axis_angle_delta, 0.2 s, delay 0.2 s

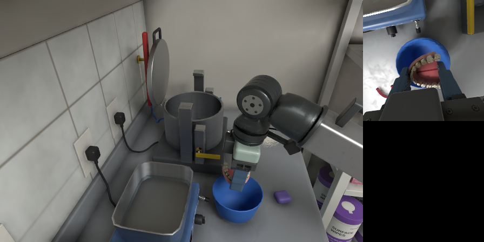R 772 304 1035, 10 4 -99, 70 -72 4, 50. Camera 490 629 1467, 71 -44 -55, -55 -83 -4

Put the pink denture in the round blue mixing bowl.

position: -0.2 -0.1 -2.1; rotation: -0.40 0.91 -0.01 2.8; gripper: 4.1
